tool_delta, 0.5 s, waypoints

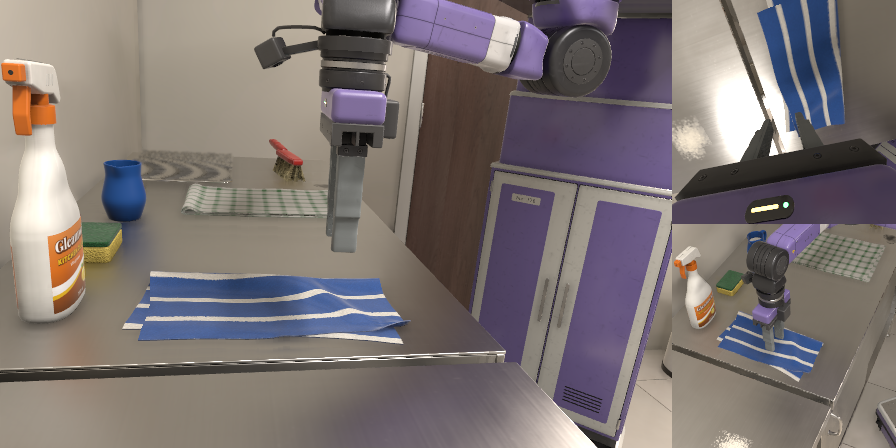R 17 158 509, 1 100 0, -12 0 99, 39. Camera 1182, 2 28 96, 100 -8 0

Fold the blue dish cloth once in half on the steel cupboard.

R666495538491528525488
